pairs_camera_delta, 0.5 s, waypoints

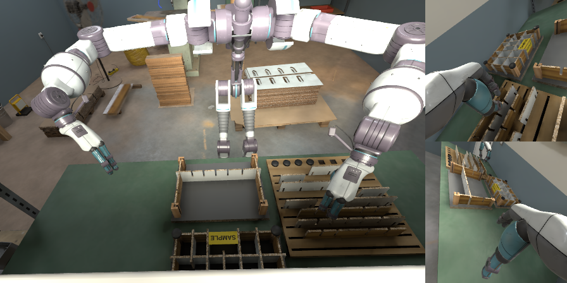R -421 66 794, 5 70 71, 75 44 -49, 119, tips 21 -14 152, 30 130 154, 6 130 155. L 363 198 653, 2 73 68, 58 -56 59, 13, tips 21 -41 153, 30 -74 154, 6 -75 155. Base. Camera 772, -6 -70 -71

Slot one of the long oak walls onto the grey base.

R: position x=+0 y=+0 z=+0 thumb thumb_x=+0 thumb_y=+0 thumb_z=+0 index index_x=+0 index_y=+0 index_z=+0 middle middle_x=+0 middle_y=+0 middle_z=+0 | L: position x=+78 y=+38 z=-27 rotation rx=-2.1 ry=-22.0 rz=-22.8 grip=-1 thumb thumb_x=+0 thumb_y=+0 thumb_z=+0 index index_x=+0 index_y=+0 index_z=+0 middle middle_x=+0 middle_y=+0 middle_z=+0 | base forward=+0 left=+0 turn_left=+0.0
